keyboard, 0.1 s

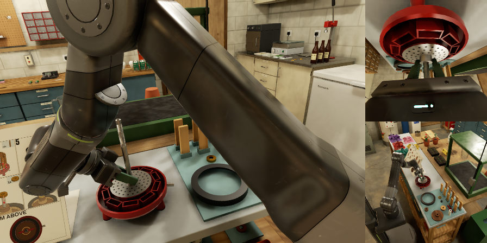R -177 382 498, 54 73 42, -61 0 79, 31. Base. Camera 471, -3 41 91, 100 7 0

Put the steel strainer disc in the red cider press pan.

> d1 f9 z15
